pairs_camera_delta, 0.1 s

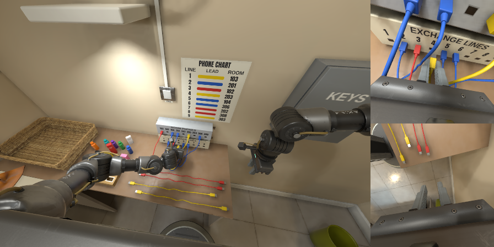R 302 205 563, 0 70 72, 17 -71 68, 26. L -50 167 838, 15 -9 99, 98 13 -13, 14. Base. Camera 1572, 0 -70 -72

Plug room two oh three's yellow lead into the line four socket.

R: position x=+0 y=+0 z=+0 | L: position x=-5 y=+6 z=+9 rotation rx=+0.1 ry=-0.6 rz=-0.7 grip=-14
